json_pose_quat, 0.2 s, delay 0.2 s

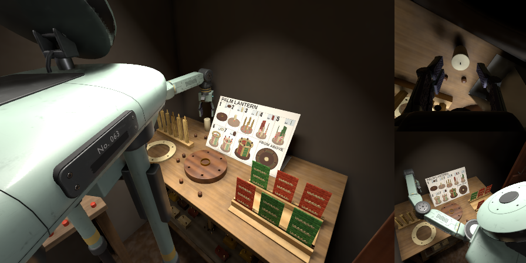R 883 -144 124, 0 0 -100, -9 -100 0, 62. Base. Camera -148 -327 631, 83 21 -52, 20 -98 -7
{"arm": {"position": [0.883, -0.144, 0.124], "rotation": [0.000, -0.999, 0.046, 0.001], "gripper": 0.062}, "base": [0.000, 0.000, 0.000]}

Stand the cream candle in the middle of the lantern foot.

{"arm": {"position": [0.882, -0.144, 0.074], "rotation": [0.000, -0.999, 0.050, 0.001]}}
